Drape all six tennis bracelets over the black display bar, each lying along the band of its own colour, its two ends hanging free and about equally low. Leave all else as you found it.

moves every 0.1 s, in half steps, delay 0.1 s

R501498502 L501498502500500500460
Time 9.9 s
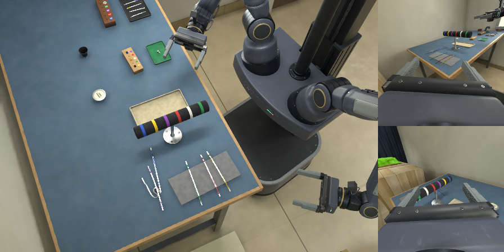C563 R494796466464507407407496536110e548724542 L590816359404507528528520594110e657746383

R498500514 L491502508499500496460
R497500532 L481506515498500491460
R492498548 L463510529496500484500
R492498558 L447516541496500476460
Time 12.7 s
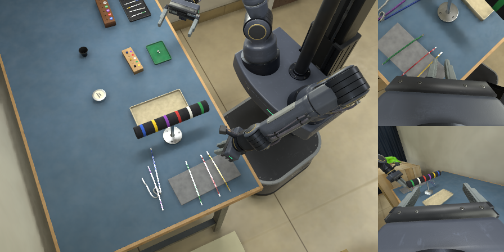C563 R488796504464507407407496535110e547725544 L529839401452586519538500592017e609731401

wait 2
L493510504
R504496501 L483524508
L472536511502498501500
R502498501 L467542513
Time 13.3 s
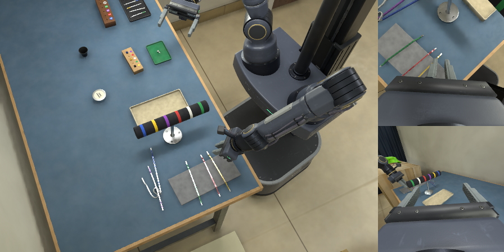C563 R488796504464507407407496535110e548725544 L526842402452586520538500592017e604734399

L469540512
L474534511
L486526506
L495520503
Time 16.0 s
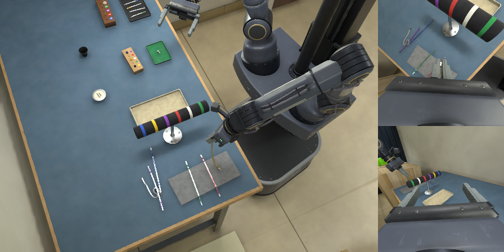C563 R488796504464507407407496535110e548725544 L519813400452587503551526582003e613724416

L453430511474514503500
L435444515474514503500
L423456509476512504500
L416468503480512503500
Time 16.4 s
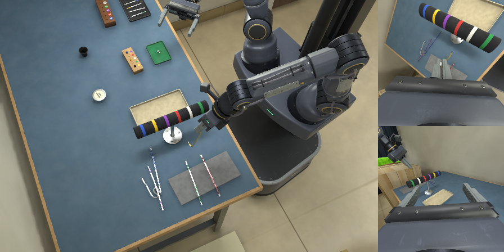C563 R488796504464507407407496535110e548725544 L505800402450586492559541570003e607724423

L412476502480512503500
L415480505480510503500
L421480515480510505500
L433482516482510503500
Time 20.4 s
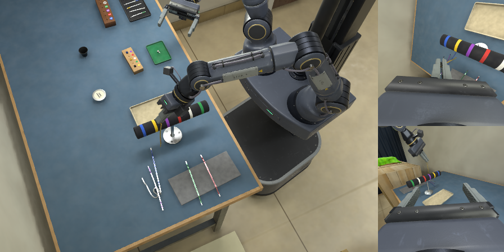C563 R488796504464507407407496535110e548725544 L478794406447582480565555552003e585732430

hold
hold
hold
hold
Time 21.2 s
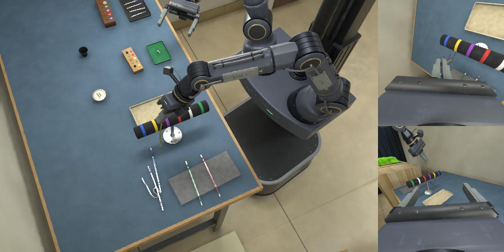C563 R488796504464507407407496535110e548725544 L478794406447582480565555552003e585732430

hold
hold
hold
L495500517
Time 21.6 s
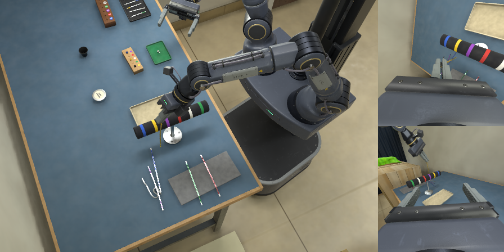C563 R488796504464507407407496535110e548725544 L478794406447582480565555552003e585732430

L486502535
L478504556
L472508567
L467518572499502502500
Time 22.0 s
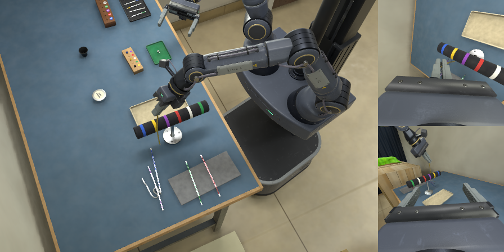C563 R488796504464507407407496535110e548725544 L473795417447582480565555552003e581735437

L465532569
L469546558
L471558550
L479572536
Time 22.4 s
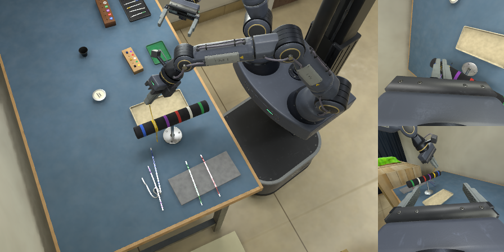C563 R488796504464507407407496535110e548725544 L465806431446582480565555552003e573741444

L490576520
L501572504
L507562492500500500500
L511548484
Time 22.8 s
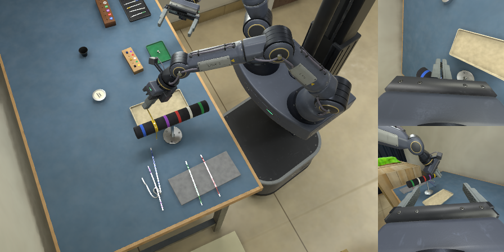C563 R488796504464507407407496535110e548725544 L464821432446582480565556552003e569746447

L510536486
L507520492
hold
hold
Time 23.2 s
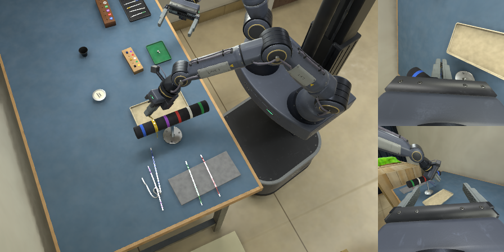C563 R488796504464507407407496535110e548725544 L465827430446582480565555552003e568747447

hold
hold
hold
hold
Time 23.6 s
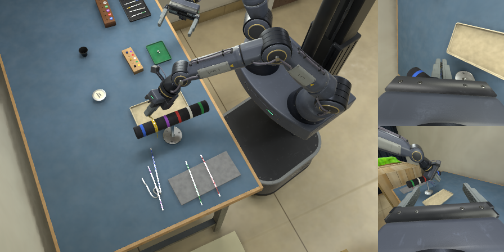C563 R488796504464507407407496535110e548725544 L465827430446582480565555552003e568747447

L502498499500500500514
hold
L502498501
hold
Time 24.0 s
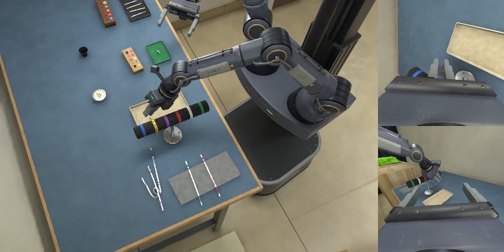C563 R488796504464507407407496535110e548725544 L464827430446582480565555552017e568747446

hold
hold
hold
hold
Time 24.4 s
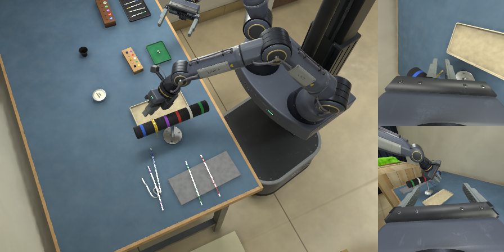C563 R488796504464507407407496535110e548725544 L464826430446582480565555552017e568747447

hold
hold
hold
hold
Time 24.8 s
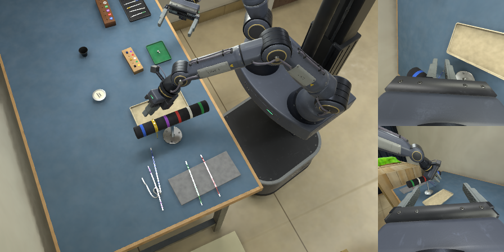C563 R488796504464507407407496535110e548725544 L464826430446582480565555552017e568747447

L502478499504498501500
L502454499510494501500
L504428495516492501500
L504414487522488502500e521476456
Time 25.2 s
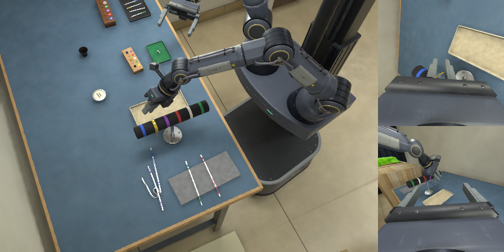C563 R488796504464507407407496535110e548725544 L464817430447583484563552558017e570744443

L508424459527486501500
L512446429527486501500
L515472406527486501500
L515494398527486501500
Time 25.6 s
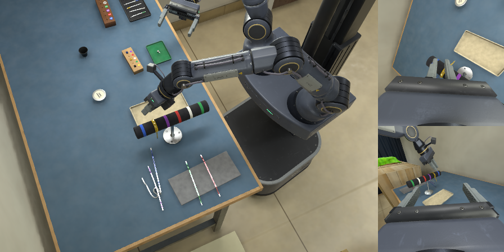C563 R488796504464507407407496535110e548725544 L466805416447584495555539574017e574741429

L514516400527488501500
L513530404526488503500
L510546413524486503500
L508562423524486503500
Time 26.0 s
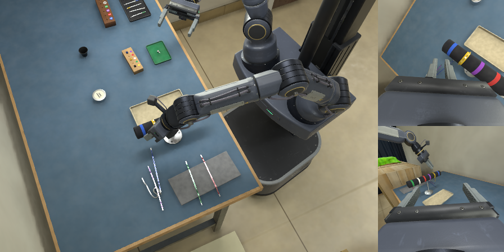C563 R488796504464507407407496535110e548725544 L469812395446584506547524585017e574746412

L505574431524488503500
L504578437522488502500
L503578440523488500500
L503570445522490502500
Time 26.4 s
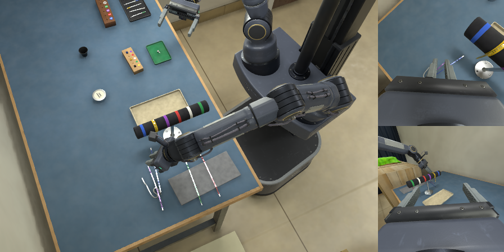C563 R488796504464507407407496535110e548725544 L469829381444581516538509592017e572758399

L505556456516492503500
L504536472510494501500
L501518488
L501504496502498501500
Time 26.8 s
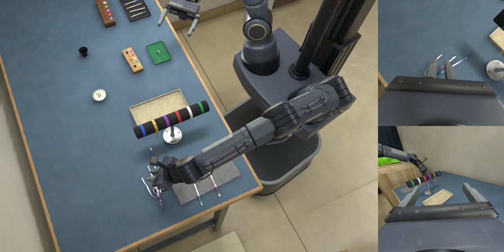C563 R488796504464507407407496535110e548725544 L469839373443579520534500594017e571766392

hold
hold
L493510504
L483522508
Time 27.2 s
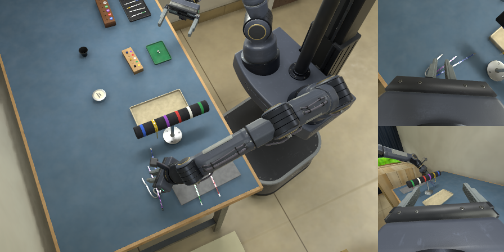C563 R488796504464507407407496535110e548725544 L468839374442579520533500594017e570767392

L472534511
L465540513
L467540513
L474534511
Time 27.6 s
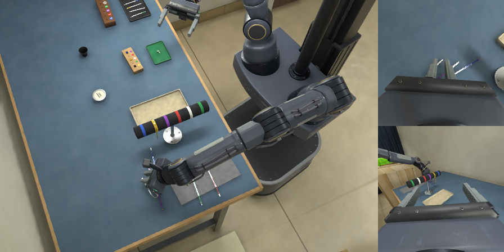C563 R488796504464507407407496535110e548725544 L461848376443579521533500594017e563777395

L486526506
L495520503
hold
hold
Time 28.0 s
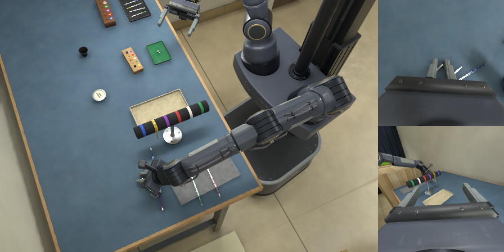C563 R488796504464507407407496535110e548725544 L459852377442579520533500594017e561782395

hold
L502500501500502500488
hold
hold
hold
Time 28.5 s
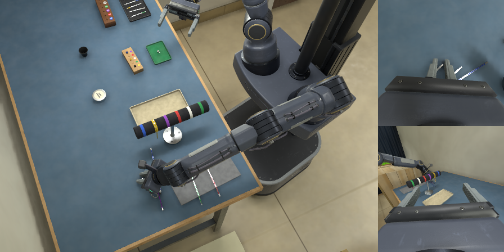C563 R488796504464507407407496535110e548725544 L459852377442579521534500594009e561782395

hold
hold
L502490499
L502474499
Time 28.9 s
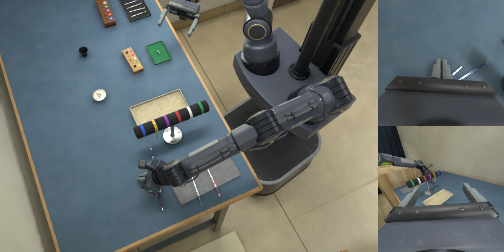C563 R488796504464507407407496535110e548725544 L459852377443579521534500594003e561782395

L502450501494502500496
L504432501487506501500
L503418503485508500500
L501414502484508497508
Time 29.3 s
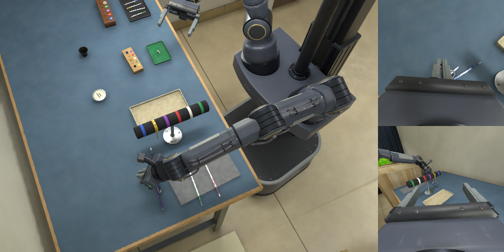C563 R488796504464507407407496535110e548725544 L459839377443581517538507592004e563774398

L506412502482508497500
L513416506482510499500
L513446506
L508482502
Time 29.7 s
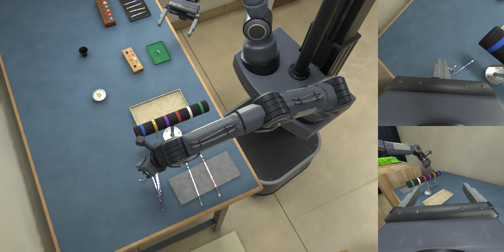C563 R488796504464507407407496535110e548725544 L460822379445583511543517589002e565765402

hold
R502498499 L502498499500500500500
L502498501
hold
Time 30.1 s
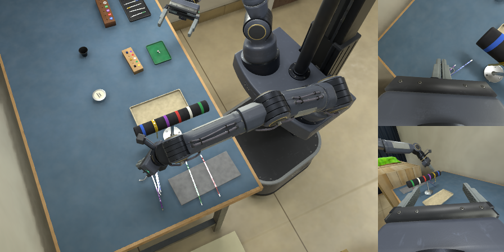C563 R488796504464507407407496535110e548725544 L460822378445583511543517589002e565765402

hold
L507506498502494501516
L509514496506486502500
L514522496510478503500
L518530495512472503500
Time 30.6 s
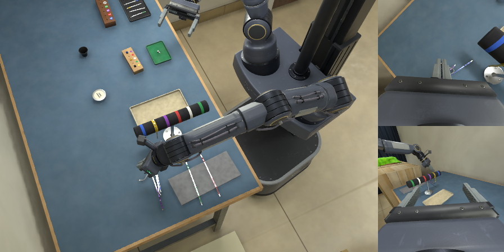C563 R488796504464507407407496535110e548725544 L461825378444582509536514592010e566762402

L521536493512468503500
L519536493512466503500
L519536493512468503500
L519532493511470505500
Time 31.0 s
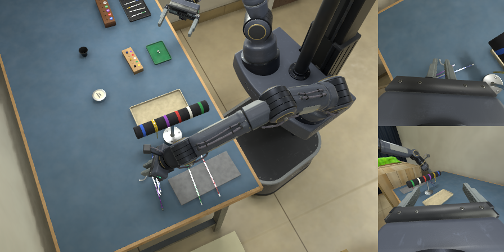C563 R488796504464507407407496535110e548725544 L465833376441580503512506599018e568758403

L516526496509476505500
L511518497506484502500
L507508498
hold
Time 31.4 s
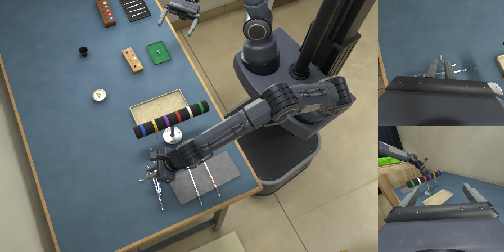C563 R488796504464507407407496535110e548725544 L468838375439579498497500600018e569757404

L502498499500500500500
hold
L502500501
L493510502
L483522501
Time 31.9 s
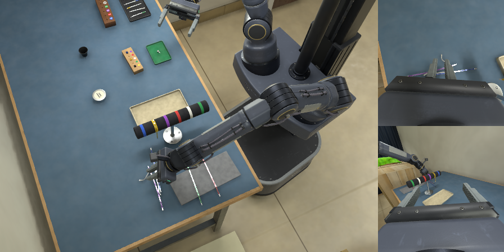C563 R488796504464507407407496535110e548725544 L468839375439579498496500600018e568758404

L473534500
L469542499
L471540500
L475532499
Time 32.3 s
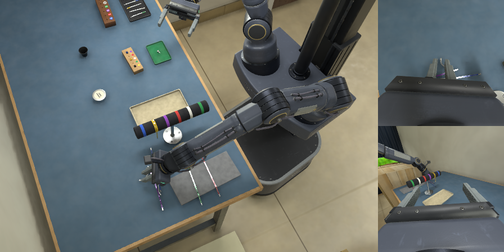C563 R488796504464507407407496535110e548725544 L461847376439579498497500600018e562768404

L485524500
L496518501
L500508500
hold
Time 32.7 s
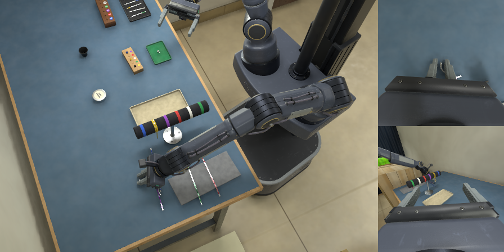C563 R488796504464507407407496535110e548725544 L458852376439579498497500600018e560773404

hold
L502502501500500500488
hold
L502500501
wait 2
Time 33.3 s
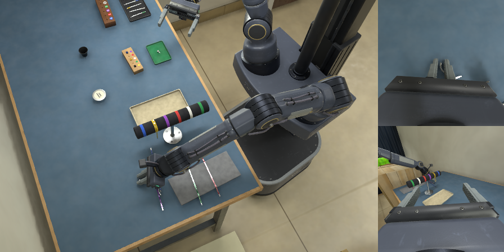C563 R488796504464507407407496535110e548725544 L458852376439579498497500600003e560773404

L502500499
hold
hold
L502482499
L503462497498502499500
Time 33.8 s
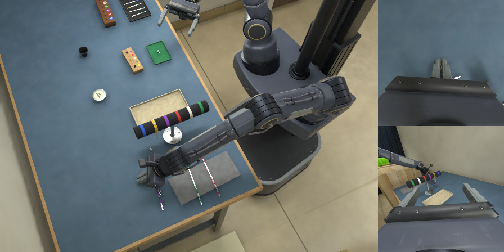C563 R488796504464507407407496535110e548725544 L458851376439579498497500600003e560772404

L504440493492508498500
L507430490487514496500
L510418488485516496500
L512414489485518496500
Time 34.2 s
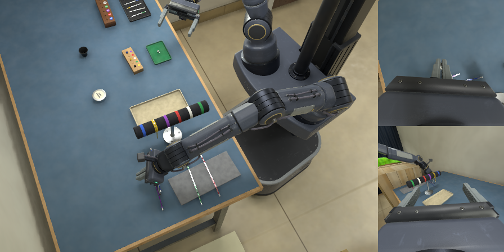C563 R488796504464507407407496535110e548725544 L459836374441580496506509599003e562766406

L519416499483520495500
L529418508481520494500
L539424522479522494500
L547438532479522494500
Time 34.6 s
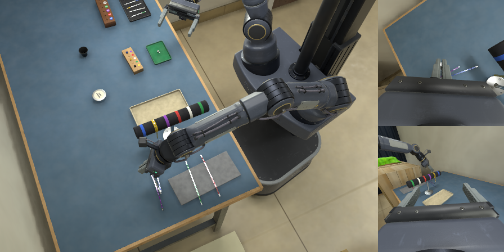C563 R488796504464507407407496535110e548725544 L464819375443582494522523595003e568754410

L550452542481520493500
L551460552483518493500
L554468559483518495500
L558468565483518495500
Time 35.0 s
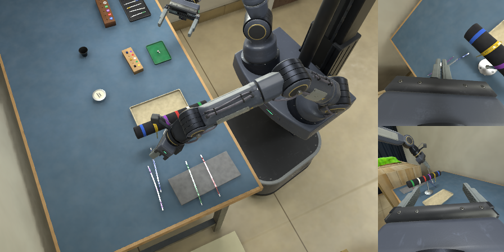C563 R488796504464507407407496535110e548725544 L475810387445583490537534586003e579740418

L563470562483518493500
L568470561483518493500
L566470559483518495500
L561470555483518495500
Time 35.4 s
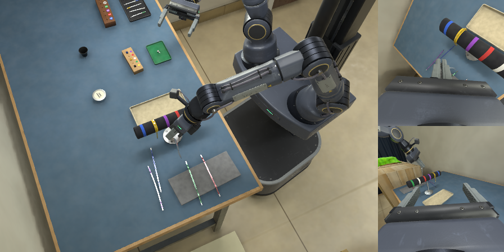C563 R488796504464507407407496535110e548725544 L489803400447584486549544575003e592729427

L560470559483518493500e558470523
L557472562485518494500e558474523
L556472560485518494500e555478524
L553472555485516494500
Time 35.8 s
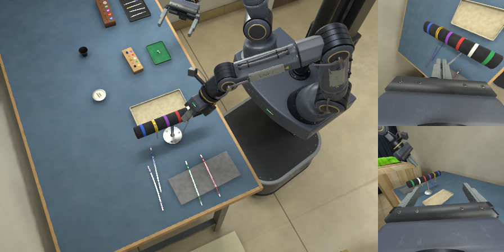C563 R488796504464507407407496535110e548725544 L501797413448584483561550562003e605722432

L546478542487512496500
L534486526490508497500
L518492511
hold
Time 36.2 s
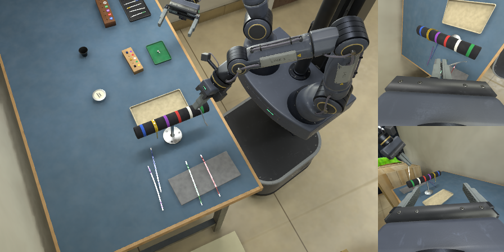C563 R488796504464507407407496535110e547725544 L508794420449584481566553553003e613720434

hold
hold
L504498501500502500500
hold
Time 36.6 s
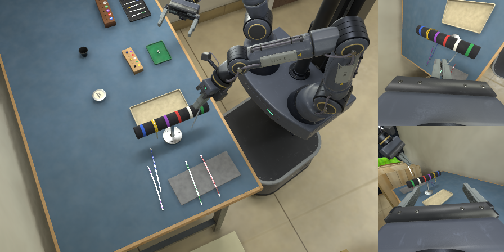C563 R488796504464507407407496535110e548725544 L508794420449584481567553553003e613720434

hold
hold
hold
hold
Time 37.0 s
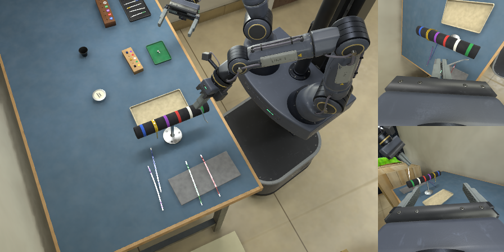C563 R488796504464507407407496535110e548725544 L508794420449584481567552553003e613720434

hold
hold
hold
hold
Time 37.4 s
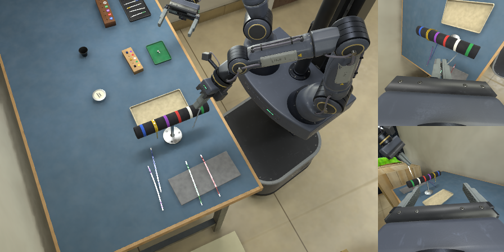C563 R488796504464507407407496535110e548725544 L508794420449584481567552553003e613720434

hold
hold
hold
hold
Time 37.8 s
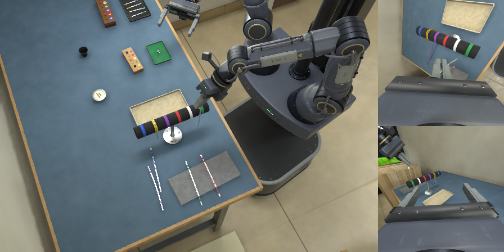C563 R488796504464507407407496535110e548725544 L508794420449584481567552553003e613720434

hold
hold
hold
hold
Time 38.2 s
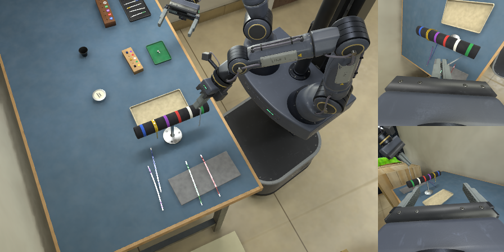C563 R488796504464507407407496535110e548725544 L508794420449584481567552553003e613720434

hold
hold
hold
hold
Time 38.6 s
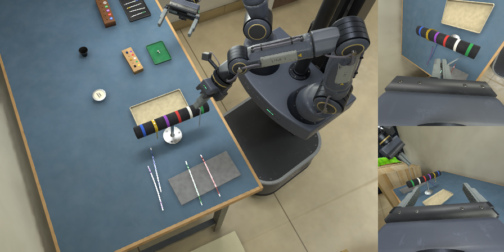C563 R488796504464507407407496535110e548725544 L508794420449584481567552553003e613720434

hold
hold
hold
hold
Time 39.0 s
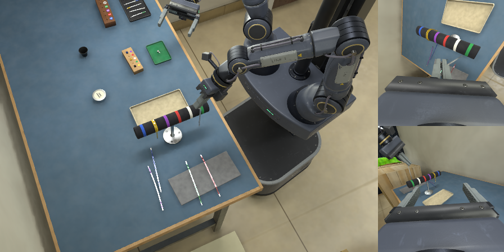C563 R488796504464507407407496535110e548725544 L508794420449584481567552553003e613720434

hold
hold
hold
L497500503
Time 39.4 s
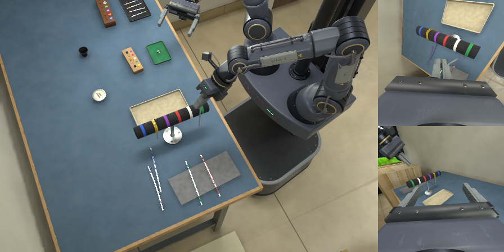C563 R488796504464507407407496535110e548725544 L508794420449584481567552553003e613720434

L492500506
L490498507
L487498511
L486498513
